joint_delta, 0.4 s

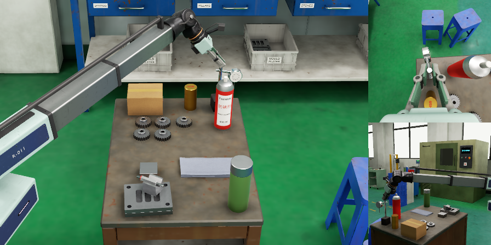R joints -70 96 271 269 -32 -72 -123, 535 975 213, 61 18 -77, 28 -96 0, 12. Torso joints 578. Base. Camera 912 -866 1263, -22 78 -58, 96 28 1

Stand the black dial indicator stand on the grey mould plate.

R502542503503494456494489 B500500500
